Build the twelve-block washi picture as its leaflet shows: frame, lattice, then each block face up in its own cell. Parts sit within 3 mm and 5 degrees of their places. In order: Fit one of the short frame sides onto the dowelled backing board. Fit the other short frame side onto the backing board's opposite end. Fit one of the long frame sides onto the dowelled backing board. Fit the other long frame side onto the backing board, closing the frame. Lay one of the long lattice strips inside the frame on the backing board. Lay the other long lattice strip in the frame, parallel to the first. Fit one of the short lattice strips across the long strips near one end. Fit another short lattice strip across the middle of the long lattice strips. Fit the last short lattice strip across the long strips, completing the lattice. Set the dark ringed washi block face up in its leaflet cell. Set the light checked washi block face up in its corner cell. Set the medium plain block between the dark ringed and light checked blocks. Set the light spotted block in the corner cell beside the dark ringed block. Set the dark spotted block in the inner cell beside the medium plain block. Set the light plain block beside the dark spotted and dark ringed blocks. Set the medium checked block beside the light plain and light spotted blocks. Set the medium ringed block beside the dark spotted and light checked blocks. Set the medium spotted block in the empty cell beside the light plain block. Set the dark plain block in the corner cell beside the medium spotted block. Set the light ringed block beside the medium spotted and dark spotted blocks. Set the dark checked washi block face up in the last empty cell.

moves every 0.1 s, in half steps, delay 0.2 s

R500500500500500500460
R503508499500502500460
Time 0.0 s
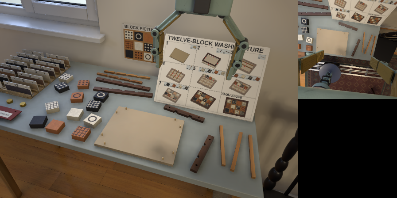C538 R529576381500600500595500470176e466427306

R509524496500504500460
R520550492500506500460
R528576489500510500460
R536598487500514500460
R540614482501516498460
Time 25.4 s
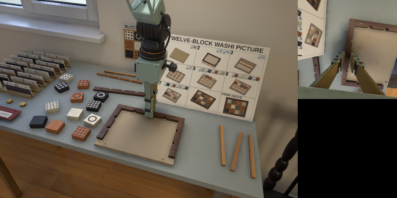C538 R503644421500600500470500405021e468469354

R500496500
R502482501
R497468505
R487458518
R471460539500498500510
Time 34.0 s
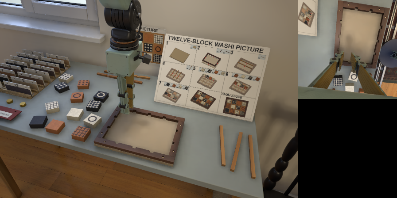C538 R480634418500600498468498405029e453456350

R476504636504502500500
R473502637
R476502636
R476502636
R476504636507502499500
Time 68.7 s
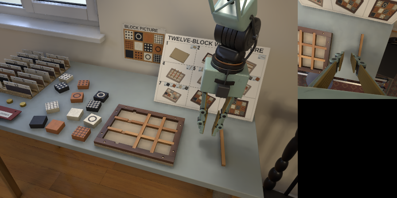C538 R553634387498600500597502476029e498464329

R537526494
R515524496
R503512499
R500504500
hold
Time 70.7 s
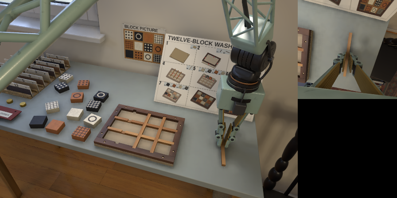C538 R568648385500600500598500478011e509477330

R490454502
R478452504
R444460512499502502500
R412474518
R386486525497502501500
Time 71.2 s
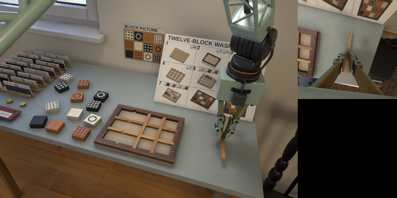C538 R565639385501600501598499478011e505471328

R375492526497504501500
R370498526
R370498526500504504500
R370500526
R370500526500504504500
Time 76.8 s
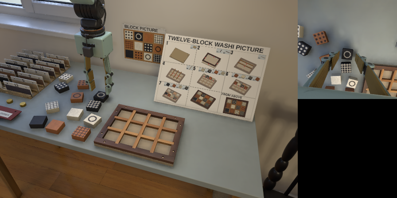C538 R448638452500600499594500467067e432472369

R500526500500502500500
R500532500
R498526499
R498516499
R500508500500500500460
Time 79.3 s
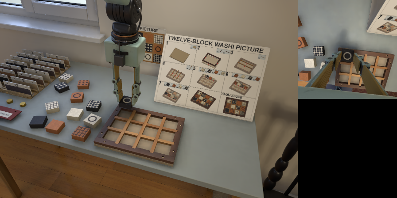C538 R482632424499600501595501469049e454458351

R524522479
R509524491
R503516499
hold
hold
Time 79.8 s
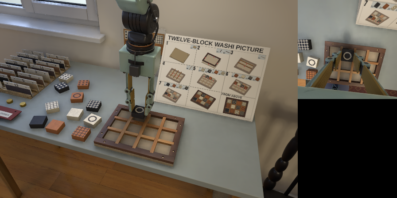C538 R492636415499600500595501469049e461459349

hold
R500502500
R500504500500498500500
R500506500
R500508500
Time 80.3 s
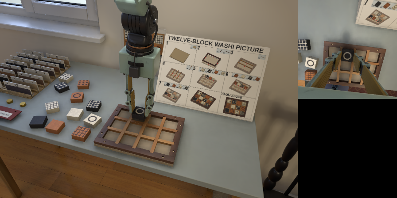C538 R493637415500600500595500469049e461459349

R500510500
R500510500
R500510500
R500512500
R499516502
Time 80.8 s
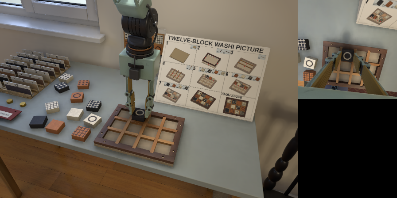C538 R493639415500600500595500470049e462460350

R499512502
R500508500
R502506501
hold
hold
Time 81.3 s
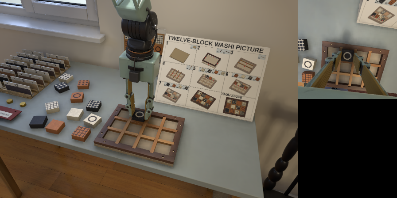C538 R493641415500600500595500470049e462462352

R500500500
hold
hold
hold
R500502500500500500510
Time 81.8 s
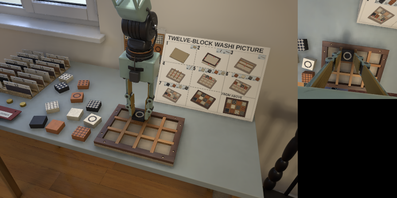C538 R493641415500600500595500470049e462462351

R500502500500500500508
hold
hold
R500494500
R502482501
R495472502
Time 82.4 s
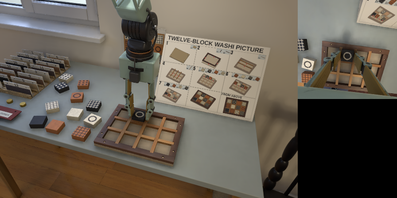C538 R493642415500600500595500470057e462462352

R482470504500496500500
R458476508500490500510
R427482515500484500500
R398488520500478500500
R380496525500474500500
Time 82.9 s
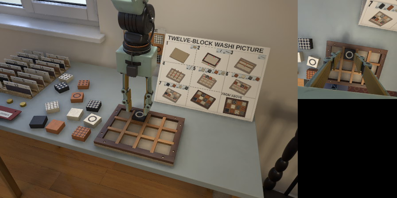C538 R490636415500600500596500472057e458458349

R370500526499472502500
R368500527499470502500
R368500527499470502500
R368498527499470502500
R368500527501472503500
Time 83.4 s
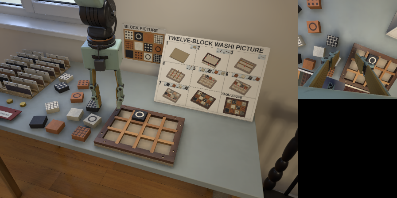C538 R459634421501600500600499496067e439455354

R368500527500472504500
R370500526500472504500
R372502527500472504500
R380504525501474503500
R400508521501478503500
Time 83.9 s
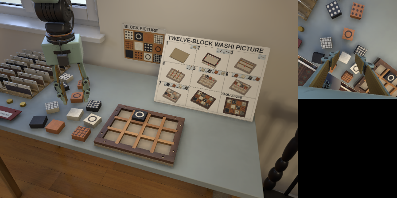C538 R425634428502600500598499521067e417455358

R423514515500484504500
R453520510500490504500
R478520504
R493512501503498504500
R500502500
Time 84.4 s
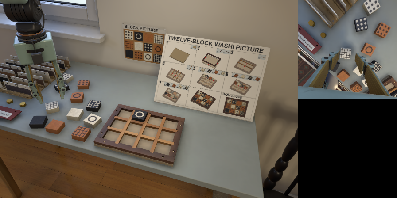C538 R401637432502600499592499538067e402458361

R502498501501500503500
hold
hold
R498512495
R497526492500498500500
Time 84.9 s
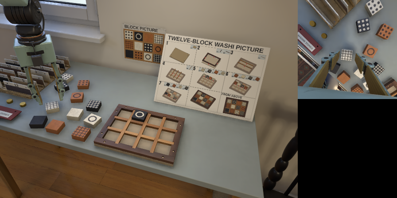C538 R400638432500600500592500539067e402459362

R499532493
R500526496
R501518498
R500510500500500500460
R500502500500500500460
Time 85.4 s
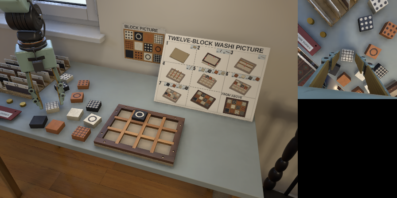C538 R400643431500600500592500540067e402462364

R500500500500500500460
R500500500
R500500500500500500460
R500500500500500500490
R500498500500500500490
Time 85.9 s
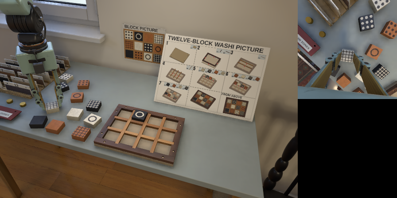C538 R400645431500600500592500540049e402463365

R500484500500500500490
R503468499
R513452497500498500500
R528450494500494500500
R561456486499488502500
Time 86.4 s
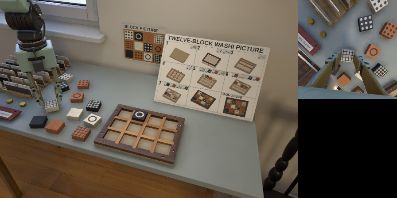C538 R400641431500600500592500540049e402460363

R593468480497482501500
R615484475497478501500
R624494473498476499500
R626500472499476497500
R626502472499474497500
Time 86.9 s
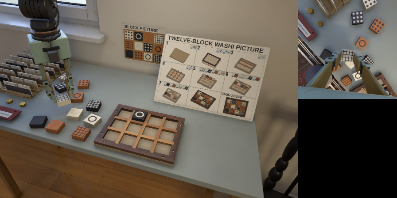C538 R418632428499600500586501551049e414453356

R626500472499474497500
R628500473499476497500
R628500473500476496500
R628500473500476496500
R626502472500476496500
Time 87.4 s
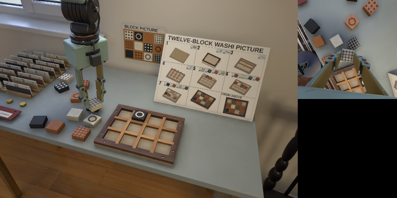C538 R450632421498600500572501569049e435452352

R626502472499476497500
R626502472499474497500
R626500472500474496500
R626500472500476496500
R626500472500476496500
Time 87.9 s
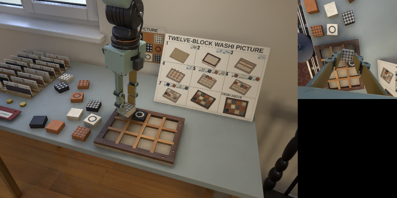C538 R483632414498600500555501584049e456454347

R616502474499478497500
R603506478500480496500
R582510483500484496500
R562514489500488496500
R535520493500494496500
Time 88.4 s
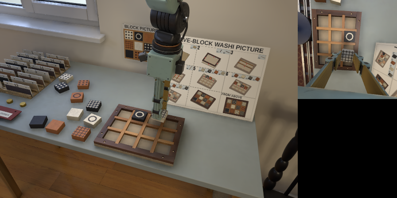C538 R514632407498600500536501593049e474459342

R513526497
R500518500
hold
hold
hold
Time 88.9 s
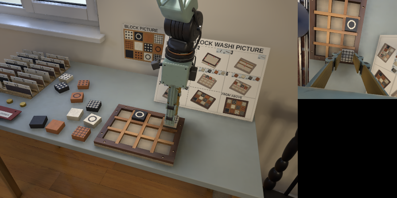C538 R523637405500600500530500595049e480463342

hold
R500502500500498500500
R500504500
R498508499
R499508502
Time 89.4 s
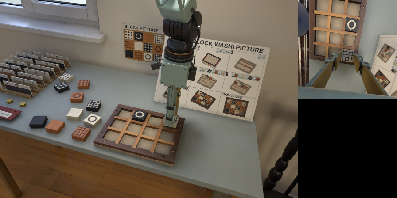C538 R523637405500600500530500595049e479463342

R499510502
R500510500
R500510500
R500512500
R500510500
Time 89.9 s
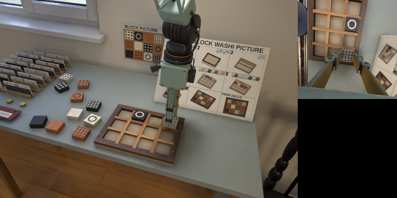C538 R523640405500600500530500595049e480464343

R500510500
hold
hold
hold
R500500500500500500500
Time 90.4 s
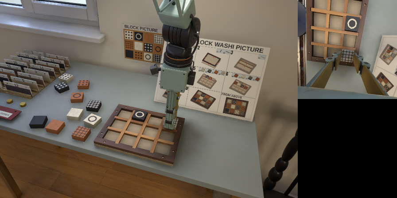C538 R523641405500600500530500595049e480465344

hold
hold
hold
R500500500500500500510
R500500500500500500508
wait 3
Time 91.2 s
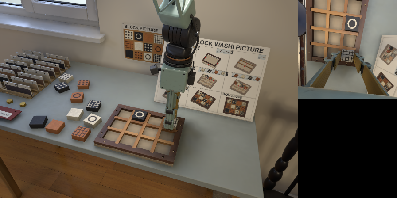C538 R523641405500600500530500595054e480465344

R500490500
R499476502
R487468500
R469472500500500500510
R437480500
R407486498499498502500
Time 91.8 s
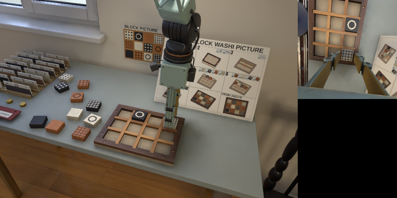C538 R522637405500600500530500595057e479462342

R382494499
R370496499
R364500499
R362498498
R363500496498498504500
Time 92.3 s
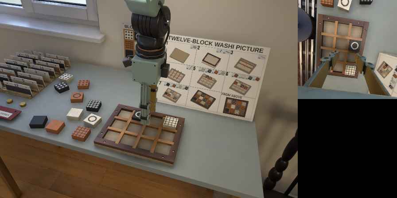C538 R497634405501600501529499596067e464454343

R365500497
R365500497498498504500
R364500499
R364500499
R364500499
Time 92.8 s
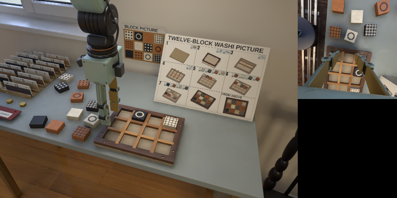C538 R462634404501600501528499596067e442448346

R366502499500498504500
R369504499
R385506498
R407510498
R437516500
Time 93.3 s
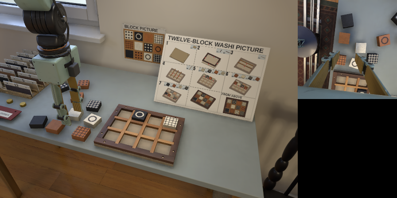C538 R428634403502600501527499596067e420445348

R463520502
R486516502
R496508500
hold
hold
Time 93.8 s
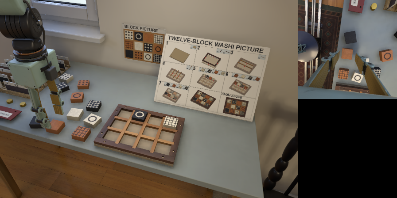C538 R413638402501600500527500596067e410447351

R502514501
R503526499500498500500
R502532501
R500524500
R500516500500500500500
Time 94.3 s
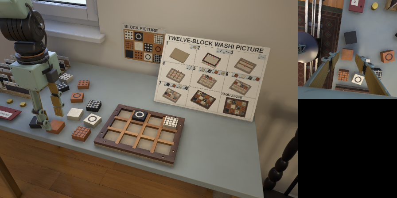C538 R413641402500600500527500596067e411449353

R500508500500500500460
R500502500500500500460
R500500500500500500460
R500500500500500500460
R500500500500500500460
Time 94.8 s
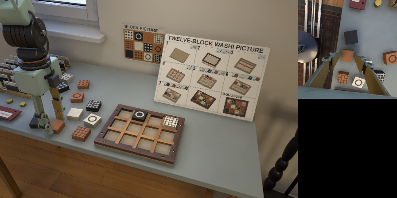C538 R413645402500600500526500596060e411452355

R500500500500500500490
R500498500500500500490
R500484500500500500490
R503466499
R518450500
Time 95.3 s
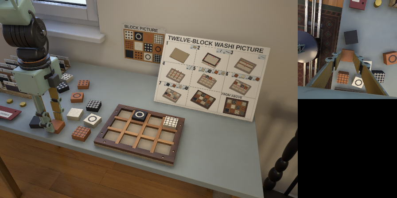C538 R413644402500600500526500596049e411452355

R541448503
R578458506499502502500
R610472509
R631488510
R639496510
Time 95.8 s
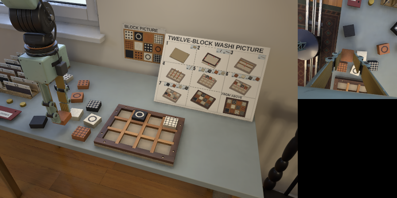C538 R424633403499600500527500596049e416444348

R640500510500502496500
R639502508
R639502510
R640500510501502494500
R640500510
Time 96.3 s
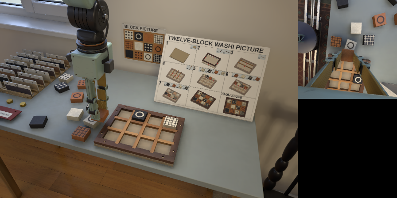C538 R456632406498600500528501596049e440447346

R637502509500502496500
R632504509500502496500
R622506510
R599512508
R573516506
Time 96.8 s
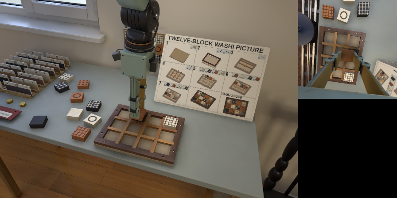C538 R491632409497600499529502596049e461454345

R541522503
R519526503
R504518502
hold
hold
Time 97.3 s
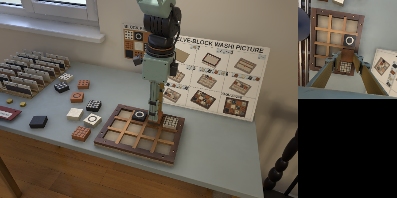C538 R508637410499600499529501596049e471461345

hold
R498502499500502500500
R498502499
R499506502
R499508502
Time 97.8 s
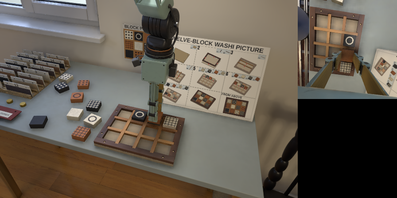C538 R508637410500600500530500595049e470461346

R500510500
R500508500
R500508500
R500510500
R500510500
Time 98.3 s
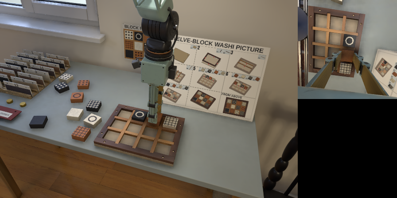C538 R507639410500600500530500595049e471462347

R500510500
R500508500
R500506500
hold
hold
